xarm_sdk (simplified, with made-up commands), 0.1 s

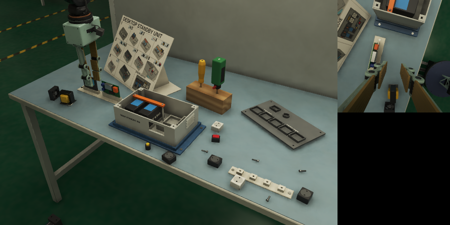R 719 -184 150, 1 -1 -100, -99 -12 -1, 42. Base. Camera -66 -1096 759, 68 47 -56, 55 -83 -2
arm.set_servo_cartesian([719.4, -184.3, 149.8, -179.4, -0.8, -83.1])
arm.set_gripper_position(203)
base.move(0.0, 0.0, 0.0)

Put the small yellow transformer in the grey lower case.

arm.set_servo_cartesian([705.5, -128.8, 143.8, -179.8, 0.1, -81.6])
base.move(-0.1, 0.0, 0.0)
